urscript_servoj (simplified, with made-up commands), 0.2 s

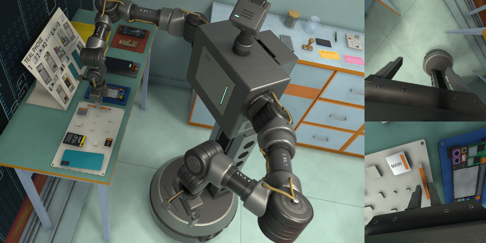R joints 87 47 -114 105 -66 -8 1, 468 -349 834, 0 -1 -100, -57 -82 1, 19. L joints 114 53 -106 131 -84 13 166, 408 335 1039, 0 0 -100, 0 -100 0, 110. Torso joints 761. Base. Camera 738 650 2011, -39 -50 -77, -88 46 15
right: servoj([1.5207, 0.8278, -1.9866, 1.8308, -1.1448, -0.1468, 0.0146])
right: rq_move(211)
left: servoj([1.9953, 0.9336, -1.8449, 2.2867, -1.4602, 0.2351, 2.9039])
left: rq_move(0)
set_torso([0.761])
set_base([0.000, 0.000, 0.0000])

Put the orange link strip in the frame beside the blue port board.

right: servoj([1.5024, 0.8226, -1.9884, 1.8184, -1.1311, -0.1583, 0.0061])
left: servoj([1.9949, 0.9344, -1.8451, 2.2871, -1.4601, 0.2346, 2.9034])
set_base([0.000, 0.000, -0.0002])
